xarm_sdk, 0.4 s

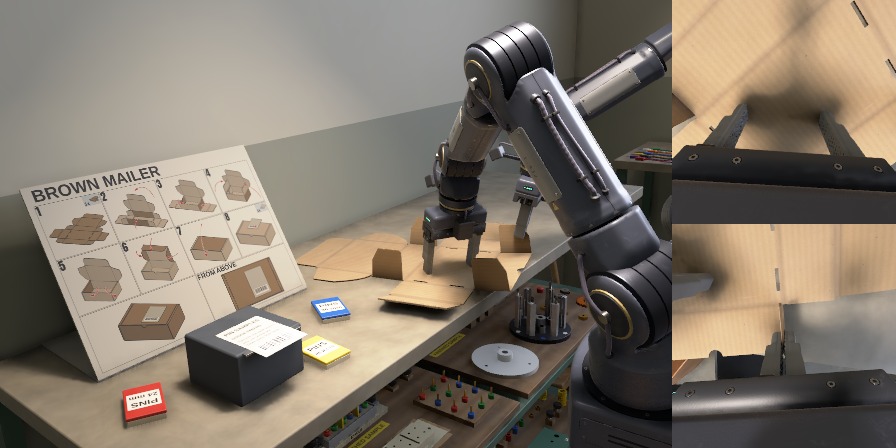R 373 -172 904, 21 4 -98, 19 -98 0, 3. L 455 -23 867, 18 -12 -98, -55 -84 0, 84. Base. Camera -99 1005 1297, 61 -74 -28, -78 -62 -5
right.set_servo_cartesian([372.8, -172.2, 904.5, 180.0, -12.2, 11.2])
right.set_gripper_position(21)
left.set_servo_cartesian([454.7, -22.8, 866.5, -179.9, -12.4, -33.3])
left.set_gripper_position(646)
base.move(0.0, 0.0, 0.0)

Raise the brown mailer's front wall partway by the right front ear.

right.set_servo_cartesian([421.5, -162.3, 917.6, 180.0, -3.0, 11.2])
right.set_gripper_position(27)
left.set_servo_cartesian([453.8, -23.1, 857.1, -179.8, -12.0, -33.4])
left.set_gripper_position(650)
base.move(-0.1, 0.0, 0.0)
